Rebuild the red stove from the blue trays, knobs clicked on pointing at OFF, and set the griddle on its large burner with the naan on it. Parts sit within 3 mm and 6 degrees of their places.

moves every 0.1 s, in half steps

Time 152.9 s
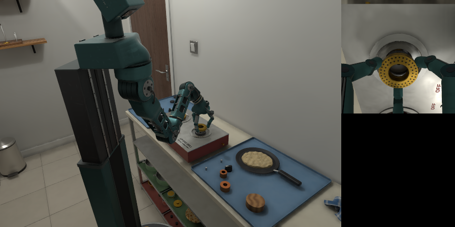C527 R526665528499600499400499499063t500461652i536521652m466520652e480644481

Ri480486493m519490494
Ri480486493m519490494
R499500498i480486493m519490494
Ri480486493m519490494
R500502500t500516496i480486493m519490494
R500504500i480486493m519490494
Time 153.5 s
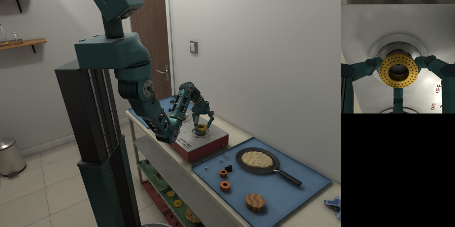C527 R526665528499600500400499499063t500461652i536521652m466520652e480644481

R499508498i480486493m519490494
R499510498i480486493m519490494
R499512498i480486493m519490494
R500512500i480486493m519491494
R500510500i480486493m519491494
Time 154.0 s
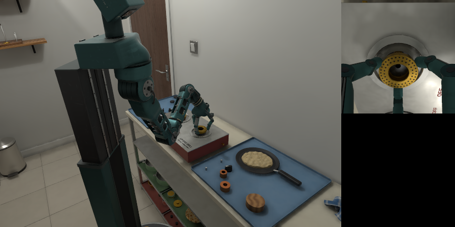C527 R526668527499600500400499499063t500461652i536521652m466520652e479645480

R500506500i480486493m519491494
Ri480486493m519491494
R500502500t500512497i485489496m515493496
R500500500t500504499i495496499m505498499
Rt500499500i501500500m499500500
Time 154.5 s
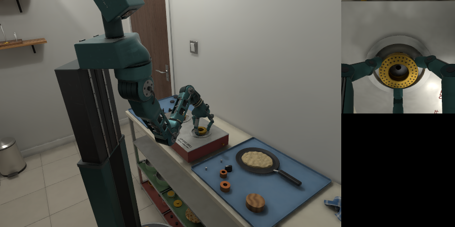C527 R526669528499600500400499499065t500460652i536521653m465520652e479645479

Rt500499500m499501500
Rt500499500i501501500m499501500
Rt500498500i502501500m498501500
Rt500495500i504502500m496502500
hold
Ri501501500
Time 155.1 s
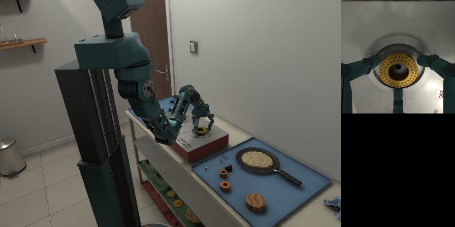C527 R526669528499600500400499499074t500454652i540523653m461522652e479645479

hold
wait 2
R500492500
R499484498
R500468496
R503456487t500503500i498499500m502499501
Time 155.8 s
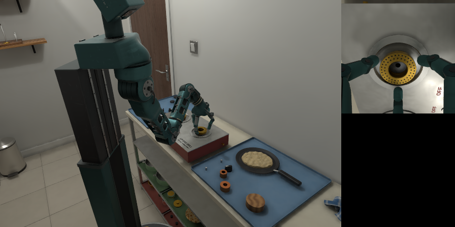C527 R526666527499600500400499499076t500454652i540523653m460523652e480644480

R509458469500504500500t500508500i493496500m507496501
R514472448500508500500t500512500i490494500m510494500
R519488426500514500500t500508500i493496500m506496500
R523502408500516500500t500505499i494496498m506496498
R524512401500518500500t500502500i498499500m502499500
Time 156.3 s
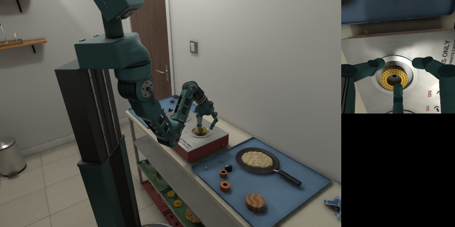C527 R530660512499600500400499508054t500465652i531518652m469518652e482646475

R524518401500520500500t500502500i497499500m503498500
R525522403497522499500t500507498i491495498m509495498
R526526404497522499500t500501500i499500500m501500500
R525530407499522498500t500506499i494496498m506496498
R523534408500522500500t500498501i503502501m497502501
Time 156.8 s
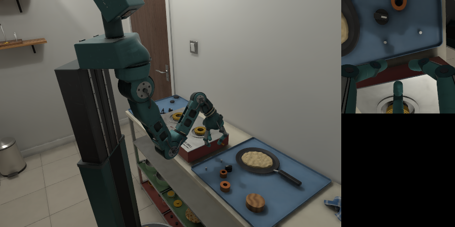C527 R537666486500600501404499527043t500470652i526515651m475515651e480651461

R523538408500522500500
R524540410497524499500
R522540413497522499500
R520536423499520498500
R514528444499514498500
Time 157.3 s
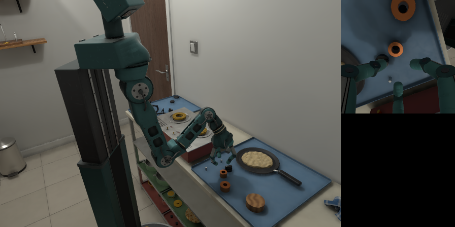C527 R543676463500600501411499546047t500468652i528516652m472516652e475653451

R509518464499510498500
R505508482
hold
hold
hold
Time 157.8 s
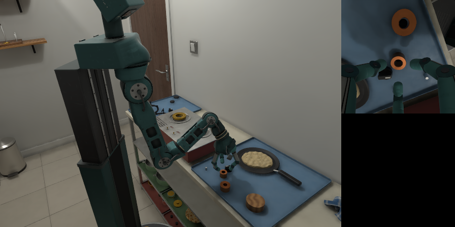C527 R544678458500600500413500550048t500468652i528516652m472516652e474653450

R498508501
R498518501
R500530500
R501536502
R500532500
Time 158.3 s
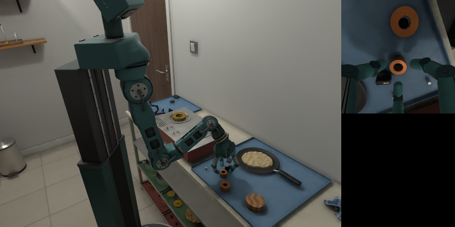C527 R544684458500600500413500550048t500468652i528516652m472516652e471654449

R500522500
R500510500
R500502500500500500500
hold
Rt500504500i497498500m503498500
hold
